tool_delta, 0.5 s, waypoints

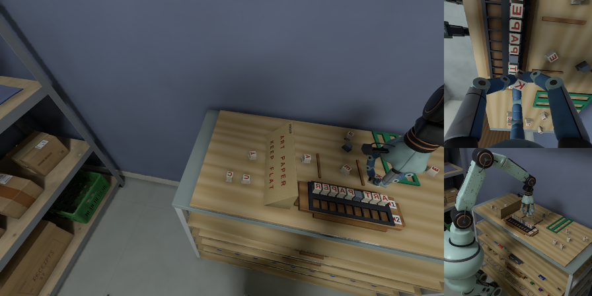R 433 496 289, 1 100 -1, 60 0 80, 17, tips 0 -13 144, 16 7 146, -17 7 146. Base. Camera 1489, 0 78 62, 100 0 0

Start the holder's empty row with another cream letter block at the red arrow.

R432471515501501610485t500501499i487497494m513498495 B500500500
